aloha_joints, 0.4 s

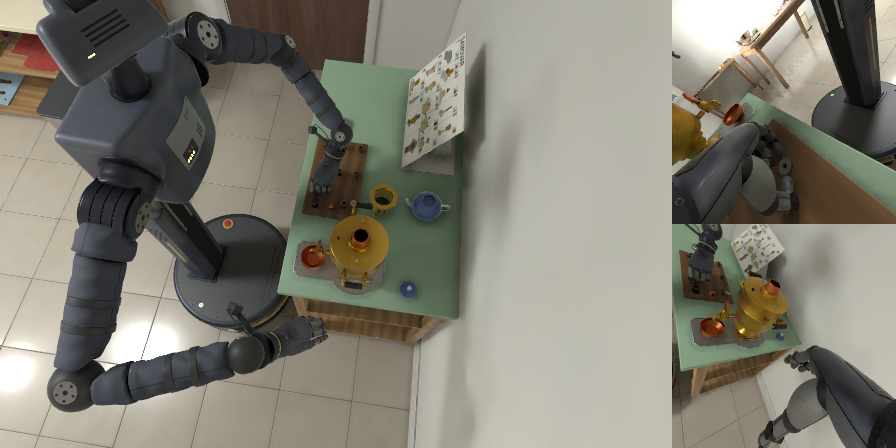R joints -9 70 -1 116 81 -54 -22, 429 -341 268, 0 0 -100, 73 68 0, 96, tips 15 -12 123, 21 106 124, 4 106 125, -13 107 122, -28 104 102. L joints 31 45 -72 76 103 -56 -103, 367 212 8, -1 -5 -100, 34 94 -5, 21, tips 16 -22 106, 17 -72 107, 6 -43 74, -10 -40 66, -21 -39 59. Torso joints 825. Base. Camera 542 -484 1313, -7 40 -92, 98 19 1
[0.543, 0.789, -1.255, 1.326, 1.800, -0.972, -1.804, 0.22, 0.016, -0.022, 0.106, 0.017, -0.072, 0.107, 0.006, -0.043, 0.074, -0.010, -0.040, 0.066, -0.021, -0.039, 0.059, -0.158, 1.230, -0.016, 2.027, 1.419, -0.951, -0.388, 1.00, 0.015, -0.012, 0.123, 0.021, 0.106, 0.124, 0.004, 0.106, 0.125, -0.013, 0.107, 0.122, -0.028, 0.104, 0.102, 0.825, 0.000, 0.000, 0.000]

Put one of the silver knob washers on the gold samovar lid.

[0.557, 0.777, -1.288, 1.295, 1.825, -0.954, -1.829, 0.22, 0.016, -0.022, 0.106, 0.016, -0.072, 0.108, 0.006, -0.043, 0.074, -0.010, -0.040, 0.066, -0.021, -0.039, 0.059, -0.153, 1.228, -0.020, 2.025, 1.418, -0.952, -0.388, 1.00, 0.015, -0.012, 0.123, 0.021, 0.106, 0.124, 0.004, 0.106, 0.125, -0.013, 0.107, 0.122, -0.028, 0.104, 0.102, 0.825, 0.000, 0.000, 0.000]
